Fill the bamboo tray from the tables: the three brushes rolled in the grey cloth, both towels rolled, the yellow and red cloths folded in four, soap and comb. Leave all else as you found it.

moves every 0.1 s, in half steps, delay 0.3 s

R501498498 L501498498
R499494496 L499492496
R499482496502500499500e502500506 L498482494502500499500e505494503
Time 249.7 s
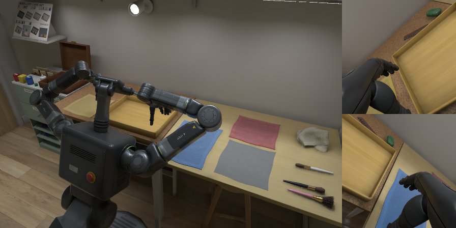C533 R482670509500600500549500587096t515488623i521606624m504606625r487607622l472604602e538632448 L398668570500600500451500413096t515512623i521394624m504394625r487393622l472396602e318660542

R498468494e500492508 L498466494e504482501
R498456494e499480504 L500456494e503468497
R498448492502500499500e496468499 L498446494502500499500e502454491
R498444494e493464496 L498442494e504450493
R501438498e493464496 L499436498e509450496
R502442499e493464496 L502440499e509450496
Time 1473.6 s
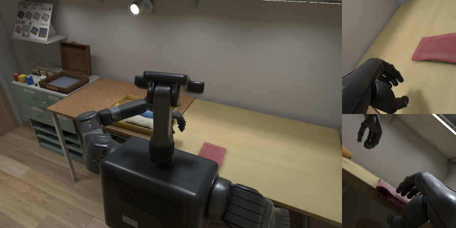C533 R533714447528557577523418553050t515514624i521579625m504579626r487580622l473582609e589693374 L508688504510599498408509462030t515475625i521431626m504431626r488430622l473428610e409650467

R506490507
R502484501e504492509
R501482498
R499480498
R500480500
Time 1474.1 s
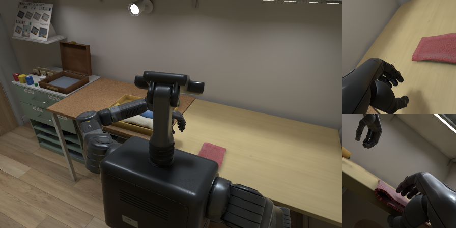C533 R535713451528557577523418553050t515514624i521579625m504579626r487580622l473582609e590691375 L508688504510599498408509462030t515475625i521431626m504431626r488430622l473428610e409650466

R502480499
R501482498
R501482498
hold
hold
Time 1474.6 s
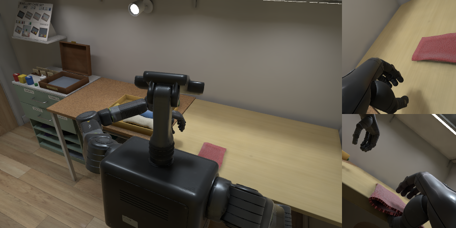C533 R535709451527557577523418553050t515514624i521579625m504579626r487580622l473582609e591690376 L508688504510599498408509462030t515475625i521431626m504431626r488430622l473428610e409650466

hold
hold
hold
R501498498
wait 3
R501500498t500505501i500495500m500494500r500495500l500495500
R501502496
R500502494i500495500m500494500r500495500l500495500
R498502494t500499500i500495500m500494500r500495500l500495500
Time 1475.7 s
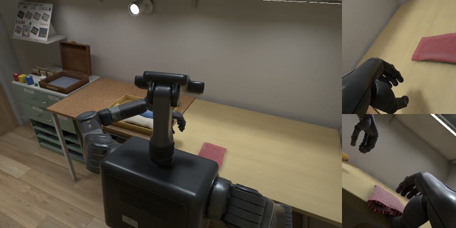C533 R535707451527557577523418553049t515514624i521578625m504578626r487579622l473581609e591690376 L508688504510599498408509462030t515475625i521431626m504431626r488430622l473428610e409650466

R498504494i500495500m500494500r500495500l500495500
R498504494i500495500m500494500r500495500l500495500
R500504494i500495500m500494500r500495500l500495500
R500502494i500495500m500494500r500495500l500495500
R498504494i500495500m500494500r500495500l500495500
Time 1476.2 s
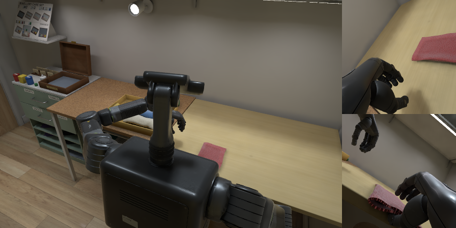C533 R535708450527557577523418553038t515516625i521570625m504568626r488571622l473572609e591690375 L508688504510599498408509462030t515475625i521431626m504431626r488430622l473428610e409650467

R498504494i500494500m500494500r500495500l500495500
R498504494i500494500m500494500r500495500l500495500
R500502494i500494500m500494500r500495500l500495500
R500502494i500494500m500494500r500495500l500495500
R498504494i500494500m500494500r500495500l500495500
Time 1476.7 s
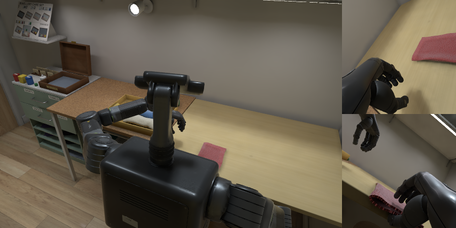C533 R535710449527557577523418553031t515516625i521563626m504560626r488564622l473566609e591691375 L508688504510599498408509462030t515475625i521431626m504431626r488430622l473428610e409650467

R498504494i500494500m500494500r500495500l500495500
R498504494i500494500m500494499r500495500l500495500e499498504
Ri500493499m500493499r500495500l500495500
Ri500493498r500495500l500495500
Rt500512499i500495498m500495497r500492500l500493500
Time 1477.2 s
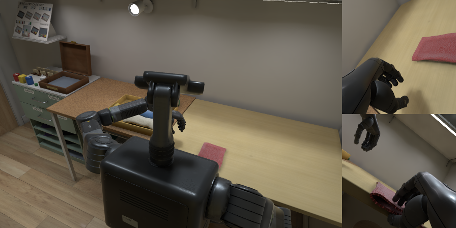C533 R534711448528557577523418553022t515516625i521554626m504553627r488556622l473557609e590691374 L508688504510599498408509462030t515475625i521431626m504431626r488430622l473428610e409650467

Rt501518497i500493497m500494496
Rt501521496i499492497m500493496
Rt501515497i499492497m501492497
Ri499491497m501492497
Rt501512497i499490496
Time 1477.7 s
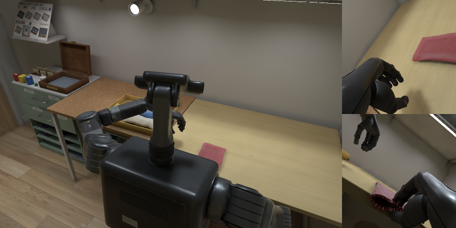C533 R534710448528557577522418552007t516528623i521549625m504550626r487549623l472549609e590691375 L508688504510599498408509462030t515475625i521431626m504431626r488430622l473428610e409650466

hold
Rt501512497
hold
hold
Rt501512497
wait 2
R501496498491500504500
R502486499484500508500
R502478501478500510500t501512497
R501476504478500510500
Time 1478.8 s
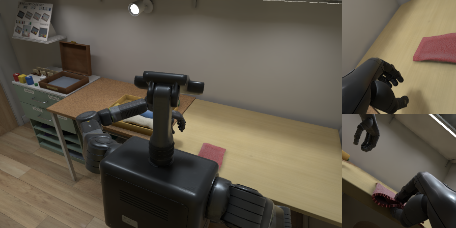C533 R534710448528557578522418552004t516530624i520549625m504551627r487549623l473549609e590691375 L508688504510599498408509462030t515475625i521431626m504431626r488430622l473428610e409650466

R504472509479500507500
R508472514481500507500
R510474516482500509500e509480518
R508474516482500509500
R508474516482500509500
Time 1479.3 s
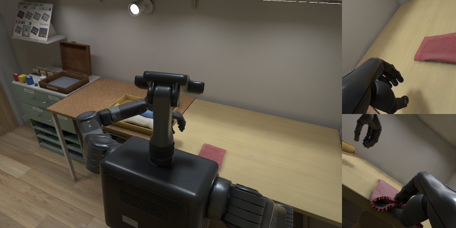C533 R534706449523570567528429565002t516530624i520548625m504547626r487547622l473549609e592689376 L508688504510599498408509462030t515475625i521431626m504431626r488430622l473428610e409650467

R508474514481500507500t501513496
R508474514481500507500
R508472516481500507500
R512474522482500509500
R513476528480500509500e507474525
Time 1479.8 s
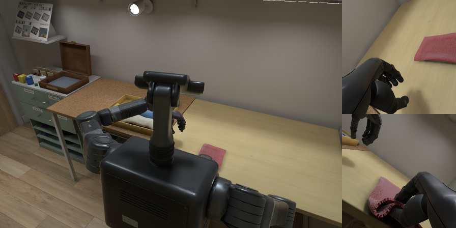C533 R536701453518582555532443575002t516530624i520548625m504547626r487547622l473549609e594685380 L508688504510599498408509462030t515475625i521431626m504431626r488430622l473428610e409650466

R516478529478500510500
R514478531477500508500
R514478529476500510500
R514476531478500510500
R516476531478500510500
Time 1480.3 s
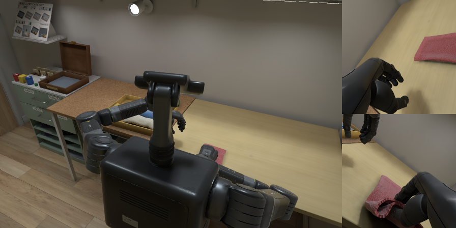C533 R539695459510592538537461585002t515530624i520548625m504547625r487547622l473549609e595678387 L508688504510599498408509462030t515475625i521431626m504431626r488430622l473428610e409650466

R516478531477500508500
R517484533476500510500e496472526
R517492535478500510500e496474524
R518496537478500510500
R517498535478500510500
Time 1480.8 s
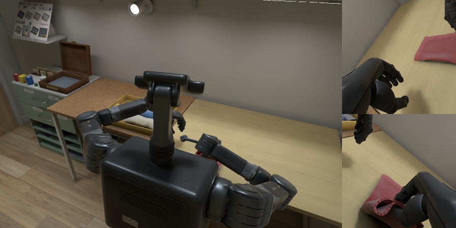C533 R542691466503598520539480590002t515530624i520547625m504546625r487547622l473549609e595674392 L508688504510599498408509462030t515475625i521431626m504431626r488430622l473428610e409650466

R520496536478500510500
R520498536478500510500
R518498537477500508500
R517500535477500508500
R515504533480500509500
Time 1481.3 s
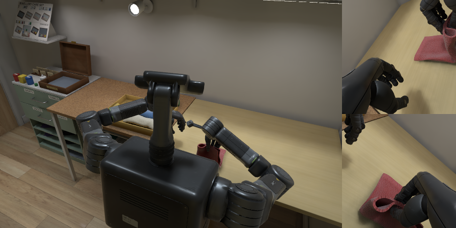C533 R547690475493600498539504592002t515529624i520547624m504546625r487547622l473549609e592667400 L508688504510599498408509462030t515475625i521431626m504431626r488430622l473428610e409650466

R516512529482500509500
R515514527482500509500
R513516526481500507500
R513516526483500506500
R513516526483500506500
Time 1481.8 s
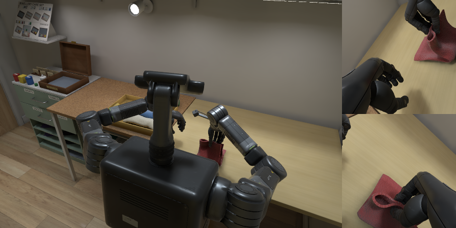C533 R550692482486597482538522590002t515529624i520547624m504546625r487547622l473549609e588663405 L508688504510599498408509462030t515475625i521431626m504431626r488430622l473428610e409650466

R513516528483500506500
R513516528483500506500
R512516524485500506500
R508518516487500505500
R507518513489500505500
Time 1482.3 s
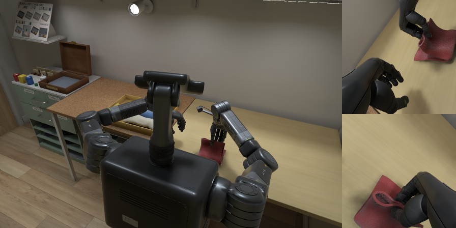C533 R553696489480592466536539585002t515529624i520547624m504546625r487547622l473549609e581659411 L508688504510599498408509462030t515475625i521431626m504431626r488430622l473428610e409650466

R507518511491500504500e473472522
R507516513491500504500e467466523
R509514512491500504500e458466523
R504508507e465478517
R502502501t501514496e486490508
